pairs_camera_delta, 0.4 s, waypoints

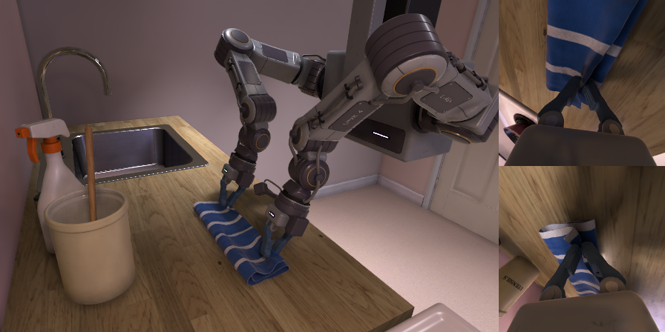R -59 89 829, -40 90 18, 79 24 57, 1. L 41 170 650, -40 90 17, 79 24 57, 1. Base. Camera 440, 3 -92 -39

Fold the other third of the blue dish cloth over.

R: position x=+0 y=+0 z=+0 rotation rx=-0.4 ry=-0.1 rz=+0.3 grip=+10 | L: position x=+0 y=+0 z=+0 rotation rx=-0.4 ry=-0.1 rz=+0.3 grip=+10 | base forward=+0 left=+0 turn_left=+0.0
